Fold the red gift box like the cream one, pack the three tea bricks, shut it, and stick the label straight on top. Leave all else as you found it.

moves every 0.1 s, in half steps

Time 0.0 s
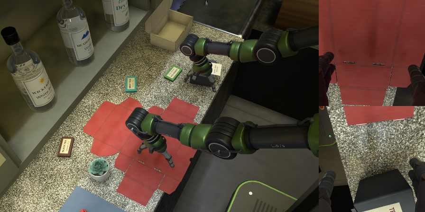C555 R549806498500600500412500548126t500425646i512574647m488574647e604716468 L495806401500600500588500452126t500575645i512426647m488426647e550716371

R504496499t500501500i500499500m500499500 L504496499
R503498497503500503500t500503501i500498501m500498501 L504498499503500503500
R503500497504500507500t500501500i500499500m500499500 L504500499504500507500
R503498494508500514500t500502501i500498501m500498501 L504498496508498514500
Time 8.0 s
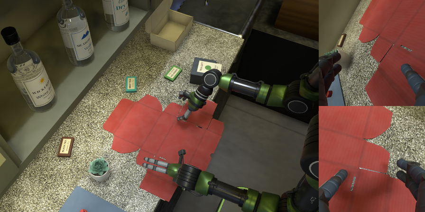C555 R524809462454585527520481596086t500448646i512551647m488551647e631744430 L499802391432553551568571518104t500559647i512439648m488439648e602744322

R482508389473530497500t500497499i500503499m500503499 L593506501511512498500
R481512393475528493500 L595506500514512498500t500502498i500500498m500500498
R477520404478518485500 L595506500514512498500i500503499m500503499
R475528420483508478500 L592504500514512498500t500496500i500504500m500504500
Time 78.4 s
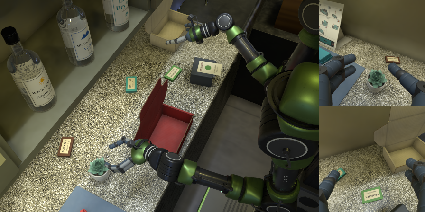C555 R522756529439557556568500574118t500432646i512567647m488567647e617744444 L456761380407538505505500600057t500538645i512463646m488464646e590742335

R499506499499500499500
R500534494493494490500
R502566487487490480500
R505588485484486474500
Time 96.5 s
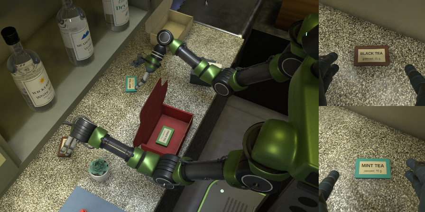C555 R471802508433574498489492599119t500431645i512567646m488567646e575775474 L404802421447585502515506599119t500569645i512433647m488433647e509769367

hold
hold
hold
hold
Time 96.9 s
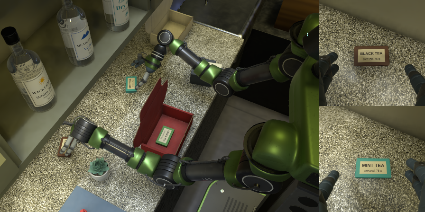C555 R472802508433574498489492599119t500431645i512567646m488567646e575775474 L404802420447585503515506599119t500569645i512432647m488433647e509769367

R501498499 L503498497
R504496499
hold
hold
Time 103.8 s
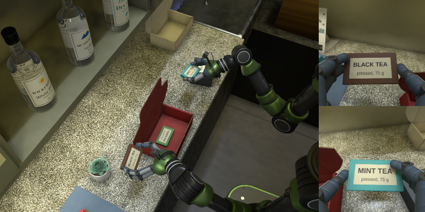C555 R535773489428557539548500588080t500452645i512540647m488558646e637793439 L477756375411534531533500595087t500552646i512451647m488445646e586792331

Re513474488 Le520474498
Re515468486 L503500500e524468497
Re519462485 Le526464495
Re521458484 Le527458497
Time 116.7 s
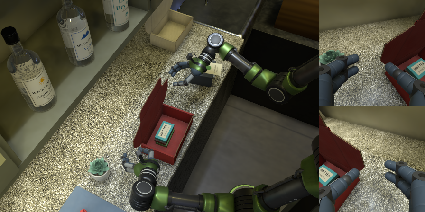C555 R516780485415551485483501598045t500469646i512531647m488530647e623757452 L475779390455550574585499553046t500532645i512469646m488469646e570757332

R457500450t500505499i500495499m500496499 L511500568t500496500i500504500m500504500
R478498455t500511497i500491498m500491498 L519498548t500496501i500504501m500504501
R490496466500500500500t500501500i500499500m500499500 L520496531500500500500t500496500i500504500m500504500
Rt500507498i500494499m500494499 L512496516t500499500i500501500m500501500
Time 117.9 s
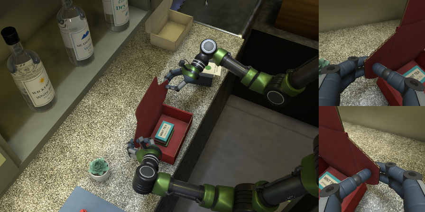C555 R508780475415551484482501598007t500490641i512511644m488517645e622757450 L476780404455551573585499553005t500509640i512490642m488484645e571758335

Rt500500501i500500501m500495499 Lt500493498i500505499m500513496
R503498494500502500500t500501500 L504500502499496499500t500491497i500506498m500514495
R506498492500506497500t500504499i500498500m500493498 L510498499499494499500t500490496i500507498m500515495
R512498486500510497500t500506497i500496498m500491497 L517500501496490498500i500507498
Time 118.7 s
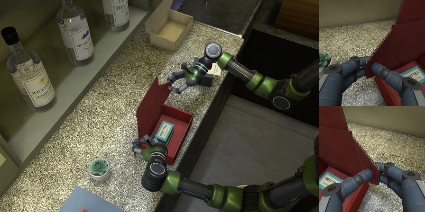C555 R511780472416554494493500600001t500493640i512509643m488514645e627760444 L481779403448554566579500562000t500507641i512492643m488487645e579760335

R518500472502524496500i500492498 L534502507496476498500t500490496i500509497
R514500471502526496500 L532502511496474496500t500490496m500515495
R508498471499530493500t500509497 L529500514495470494500m500515494
R504496472496534490500 L525498518493466490500t500489495i500510496
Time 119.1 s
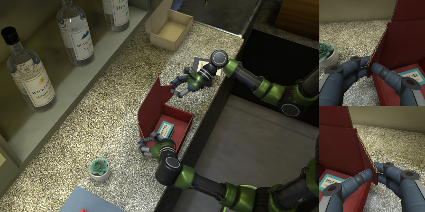C555 R514780468418557508509499600000t500494640i512508643m488512644e634762438 L486779404439557556568500574000t500506642i512493643m488489645e588762334

R497494473495538486500t500510496i500492497m500488496 L520496522493464487500
R494494473495540486500i500491496m500487495 L517496525492460486500
R493496471495540486500t500510495i500490497 L516498526493460487500
R497500470497540494500m500487495 L522500524496458493500
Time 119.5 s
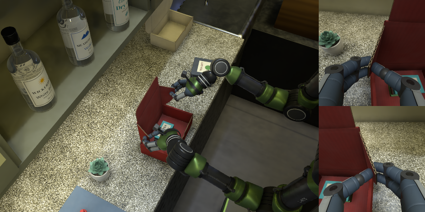C555 R513779464427564525532500595000t500495641i512508644m488511645e637763434 L488779408433564537548500587000t500506642i512493643m488490645e593763334

R503504468500542503500t500511495 L527506521501458501500
R507508466505540512500i500490496 L530510518505460512500
R510512466508536517500 L532514514508464517500
R514516471509522524500 L532518508513476523500
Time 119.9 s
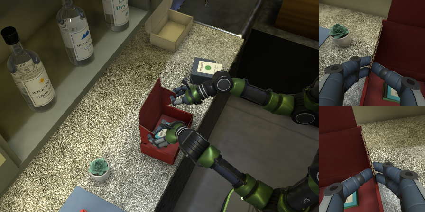C555 R514780459433560543555501584000t500494642i512508644m488511645e644763431 L493780411423560520525499597000t500506642i512493643m488490645e599763332

R521524475513508532500 L531524501514492530500
R526530481517496536500t500512494i500489496m500487495 L531530493515504537500
R529534484520490539500 L532534487515510540500
R527534488520490536500 L528534486515510540500i500511495m500511495
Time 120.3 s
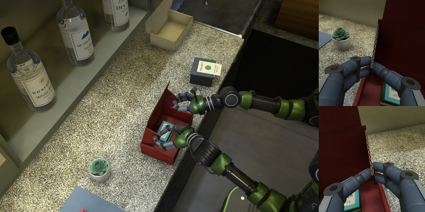C555 R518784455422541548555505584000t500494642i512508645m488509645e656763428 L498783410412541525525495597000t500507642i512493643m488491645e609763324

R523534495518492532500 L520534487513508535500
R517534498517494528500 L515534489510506532500
R514534498517494525500t500513493i500488495m500490495 L513534491507508529500
R513536499517492525500 L510534491507508529500
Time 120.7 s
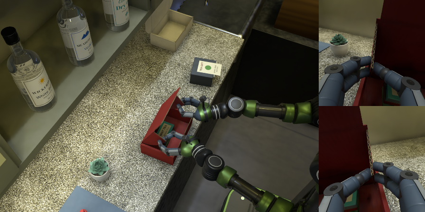C555 R521788454415522548550506586000t500494642i512508645m488509645e661763427 L501788409407522531530494595000t500507642i512492643m488492644e613763321

R513534499519492526500 L509534492509508530500
R513538499520492531500 L510538491510508534500
R514540498521492532500 L512538489510508537500
R511530500516494526500 L507528490509506530500t500488494i500512495m500509496
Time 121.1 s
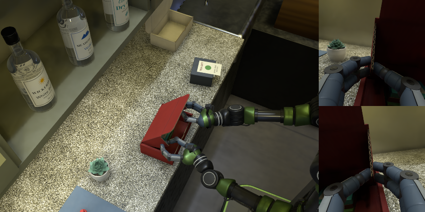C555 R524794453410499544544504590000t500494642i512508645m488509645e660763427 L504794407407499537537496593000t500507642i512492643m488492644e613763322

L503514494
hold
L503502500499500501500
hold
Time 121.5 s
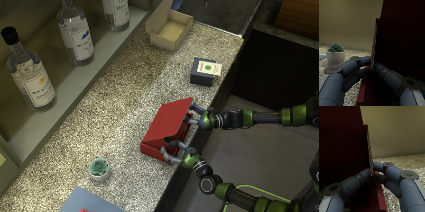C555 R525796453410491543543503590000t500494642i512508645m488509645e658763427 L504796406408491538538497592000t500507642i512492643m488492645e611763323

L501500501
Rt500512494i500489496m500491497 Lt500486493i500514494m500511496
Rt500511495i500491497m500492497 Lt500478486i500521489m500518491
Rt500509496i500492498m500494498 Lt500477486m500519491
Rt500504498i500497499m500497499 Lt500476485i500522488
Rt500500499i500499500m500500499
Rt500498500i500501500m500501500
R500500500t500497500i500502500m500502500 Lm500519490
hold
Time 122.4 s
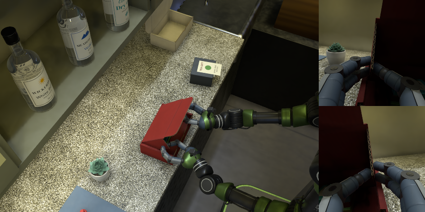C555 R525796453410492543543503590001t500492642i512510645m488511645e658763427 L504796406408491538538497592000t500506642i512493643m488492645e611763323

Ri500501499m500502499
hold
R503500500t500499500i500501499m500502499
R527498491t500494501i500505500m500505500
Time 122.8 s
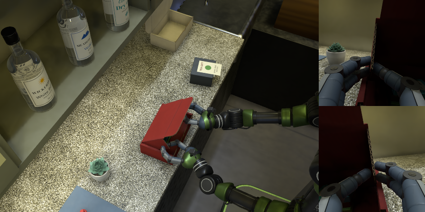C555 R525796453410492543543503590006t500490642i512512645m488514645e658763427 L504796406408491538538497592000t500506642i512493643m488492645e611763323

R559494478t500493502i500506501m500504501
R578488469501500499500t500490503i500508502m500506502
R576482468503498497500
R561474471506496489500t500492501i500506501m500506501
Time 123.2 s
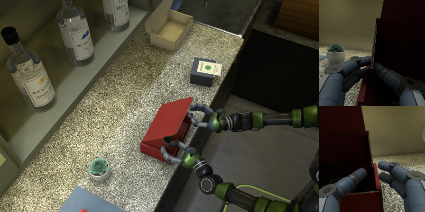C555 R536794449410492542542502591022t500481645i512520646m488520646e670761425 L504796406408491538538497592000t500506642i512493643m488492645e611763323

R541466473509494481500t500496500i500502500m500502500
R525458477511494474500t500493500i500506500m500506500
R516452479514492471500t500497500i500502500m500502500
R514450482514492471500t500494500i500507500m500507500
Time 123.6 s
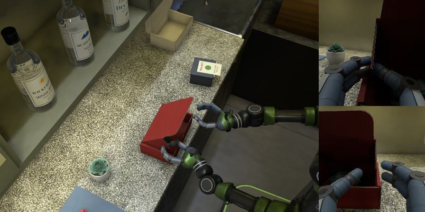C555 R542788444408503538538490592034t500474645i512525646m488525647e681758424 L504796406408491538538497592000t500506642i512493643m488492645e611763323

R512450484513494469500t500498500i500503500m500503500
R514452482513494469500t500493500i500507500m500507500
R512452484513494469500t500497500i500502500m500503500
R511452482513492469500t500493500i500507500m500507500
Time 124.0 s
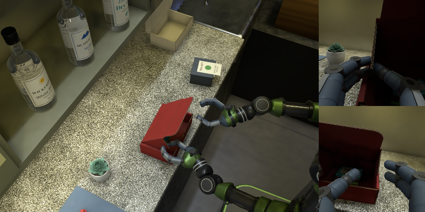C555 R544779440408517535530476592045t500468645i512530647m488530647e685756424 L504796406408491538538497592000t500506642i512493643m488492645e611763323

R506452483513494469500t500498500i500503500m500503500
R498448483513494469500t500493500i500507500m500507500
R489444483513494469500t500498500i500503500m500502500
R477440483513494469500t500493500i500507500m500506500
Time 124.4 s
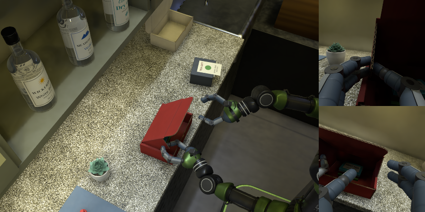C555 R544770437411532533520464591055t500463645i512536647m488536647e682757426 L504796406408491538538497592000t500506642i512493643m488492645e611763323

R464436484513494469500t500498500i500503500m500502500
R455432484514494471500t500493500i500507500m500507500
R453430484513494472500t500498500i500502500m500503500
R450428484511492471500t500493500i500506500m500507500
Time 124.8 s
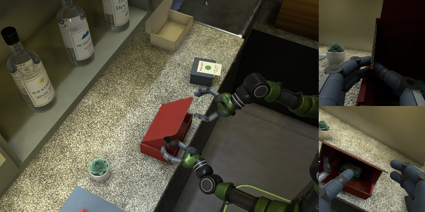C555 R538760434416543532511454588065t500458645i512541647m488540647e663762429 L504796406408491538538497592000t500506642i512493643m488492645e611763323

R450430484511492471500t500498500i500502500m500503500
R444448492511494474500t500495500i500506500m500506500
R436474502508496479500i500504500m500504500
R439510513505498487500t500497500
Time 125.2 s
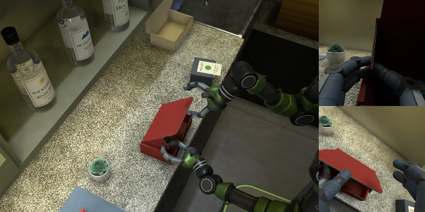C555 R526749432423555533498447585076t500453645i512546647m488546647e636763430 L504796406408491538538497592000t500506642i512493643m488492645e611763323

R450538516
R475558512497500494500
R500562503496500490500
R514558495491500481500
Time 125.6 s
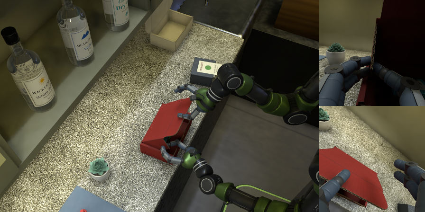C555 R520758434426559532495447585078t500452645i512547647m488547647e632762430 L504796406408491538538497592000t500506642i512493643m488492645e611763323

R520556492487500471500
R516558494487500474500t500499500 Lt500477486i500523487m500518491
R510564496491498481500t500497500 Lt500478487i500521489
R500570503 Lt500483491i500517492m500514494
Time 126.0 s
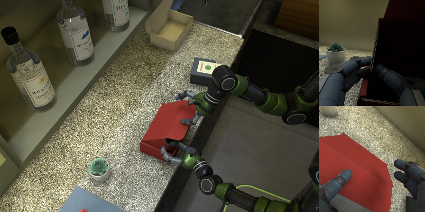C555 R522768433435572527488455589074t500456645i512547647m488547647e631762430 L504797406408491538538497592000t500506642i512493643m488492645e611763323

R490570507t500493500 Lt500487494i500513494m500510495
R496538504 Lt500494498i500506498m500504498
R509496498t500492500 Lt500500499i500501500m500500499
R516458494 Lt500501500i500499500m500499500
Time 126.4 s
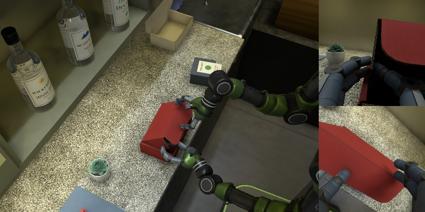C555 R522775433437573526486456589079t500451645i512547647m488547647e633762430 L504796406408491538538497592000t500508643i512492644m488491645e611763323

R516444494 L506500497t500499499i500501499m500501500
R510454496 L535500482497500497500t500500499i500500499m500499500
Rt500499500 L571498459495500491500t500501499i500499499
Rt500501501 L583494434491502484500t500509501i500491501m500490500
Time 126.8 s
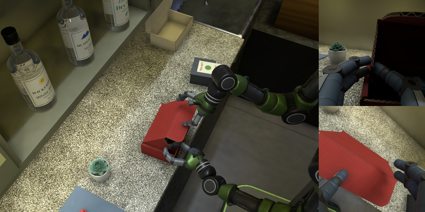C555 R523767433437573526486456589082t500448645i512547647m488547647e631762430 L509796404408494538538498592002t500509642i512491643m488490646e616762319

R503496497 L567486417488504478500t500508502i500493502m500494500
Rt500502500 L530476405484504474500t500511503i500489503m500491501
Rt500502500 L497470399481504471500t500506502i500495502m500496501
Rt500502500 L471464415477504466500t500508501i500493501m500493501
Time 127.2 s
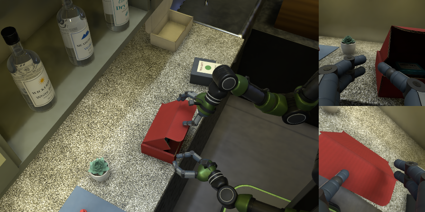C555 R524767432437573527486456589080t500450646i512547647m488547647e631762430 L517792388409511541541500591022t500520645i512481646m488481646e634758315

Rt500502500 L457456444477504464500t500503500i500498500m500497500
L444444483476504462500t500506500i500493500m500494500
L437432517476502462500t500502500i500497500m500498500
L433430542476502462500t500506500i500493500m500494500
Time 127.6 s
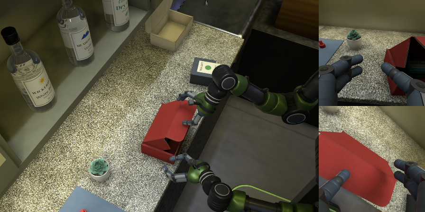C555 R523767432437573527486456589078t500452646i512547647m488547647e631762430 L507783383416537540544503590033t500526645i512475646m488476647e630760322

L435436554476502462500t500502500i500498500m500498500
L441452565476504462500t500507500i500494500m500493500
L447466573476504462500t500502500i500498500m500498500
Rt500500499 L454484583476504462500t500507500i500493500m500493500
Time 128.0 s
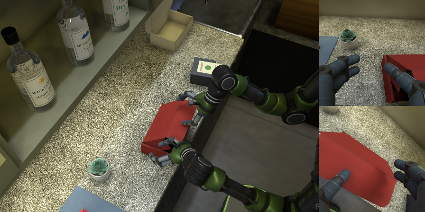C555 R523767432437573527486456589078t500452646i512547647m488547647e631762430 L496775394428560535547506588043t500531645i512471646m488470647e605764328

L461498590476504462500t500502500i500498500m500498500
L465508595477504464500t500507500i500493500m500493500
L466510596477504464500t500502500i500498500m500498500
L465514598477504464500t500507500i500492500m500492500
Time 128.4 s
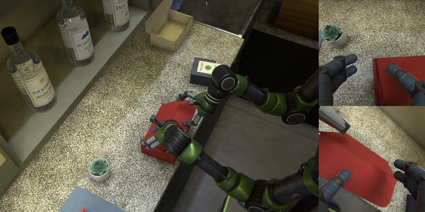C555 R523767432437573527486456589078t500452645i512547647m488547647e631762430 L490776408443578527550507586053t500535645i512466646m488466647e582760341

L466516596479504462500t500502500i500498500m500498500
Rt500499501 L472530591483504470500t500506500i500494500m500494500
L480546581487504477500
L489572570492502486500
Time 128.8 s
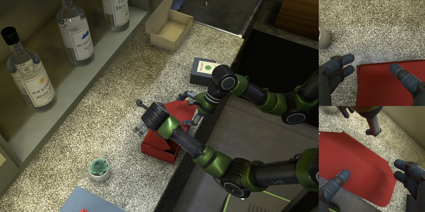C555 R523767432437573527486456589078t500452645i512547647m488547647e631762430 L483782427463591517554507584064t500541645i512460646m488460647e564751355

L496592558
Rt500499500 L505594538
L515582519
L515554505
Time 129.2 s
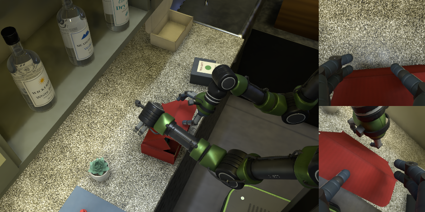C555 R523767432437573527486456589078t500452646i512547647m488547647e631762430 L483798435466593515554506584067t500543645i512459646m488459647e562748360

hold
hold
hold
R507520502503500500500 L501500499
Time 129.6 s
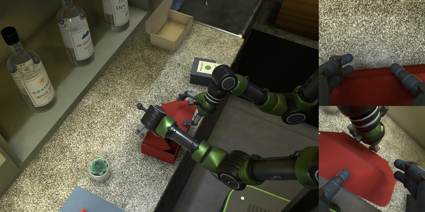C555 R523767432437573527486456589078t500452646i512547647m488547647e631762430 L484801435466593515554506584067t500543645i512459646m488459647e563749359

R511540503504498502500
R505554506504498502500
R493556510
R478550512
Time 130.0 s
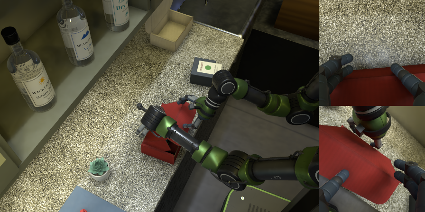C555 R524775433436572527486454588080t500450645i512547647m488547647e636763430 L484801435466593515554506584067t500543645i512459646m488459647e563749359

R471546513504500502500t500501500
R477538510507502507500t500502500
R487532507508502512500
R503528500509502516500t500503500
